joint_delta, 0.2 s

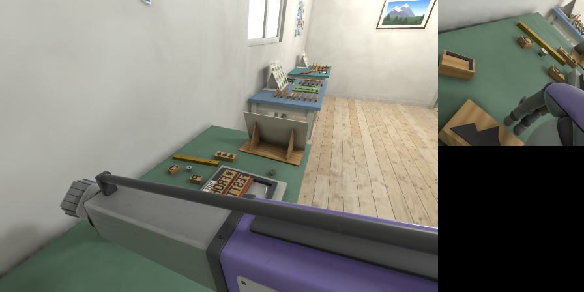R joints 22 77 245 -38 -74 91, 695 -374 27, 0 0 -100, -23 -97 0, 52, tips 15 13 122, 23 80 123, 6 79 123, -9 31 79, -18 32 70. Torso joints 713. Base. Camera 371 29 536, 12 -87 -48, -99 -14 -1

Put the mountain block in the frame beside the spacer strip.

R500497501500503502493t500502500i500495500m500495500r500500500l500500500 B500500500
